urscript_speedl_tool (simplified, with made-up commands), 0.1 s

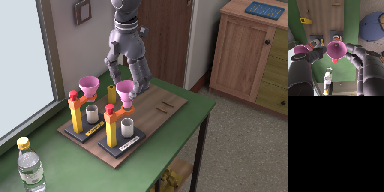R -40 576 790, -1 100 0, 73 1 -69, 54, tips 0 -39 176, 15 38 178, -15 38 178. Base. Camera 804, 1 62 79, 100 -2 0

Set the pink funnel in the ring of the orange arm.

speedl(in_tool([0.001, 0.002, 0.029, -0.02, -0.04, 0.00]), a=5)
rq_move(189)
set_thumb([0.000, 0.000, 0.000])
set_index([0.000, 0.000, 0.000])
set_middle([0.000, 0.000, 0.000])
set_base([0.000, 0.000, 0.00])
